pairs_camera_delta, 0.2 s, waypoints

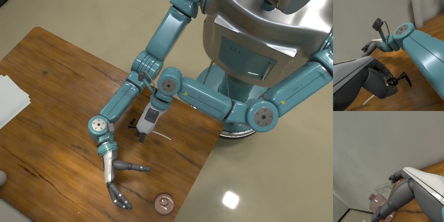R -85 223 822, 89 45 -5, -43 82 -38, 96, tips 15 -12 123, 21 106 124, 4 106 125. L -82 60 943, -21 33 92, 36 -85 39, 22, tips 15 -26 124, 21 -63 125, 4 -63 125. Camera 950, 0 -41 -91

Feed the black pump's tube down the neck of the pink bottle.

R: position x=+0 y=-1 z=-5 rotation rx=+0.5 ry=+0.1 rz=+0.0 | L: position x=-1 y=-2 z=-5 rotation rx=-0.1 ry=+0.0 rz=+0.0 grip=-14 thumb thumb_x=+2 thumb_y=-26 thumb_z=-9 index index_x=-1 index_y=+17 index_z=-6 middle middle_x=+1 middle_y=+9 middle_z=-3
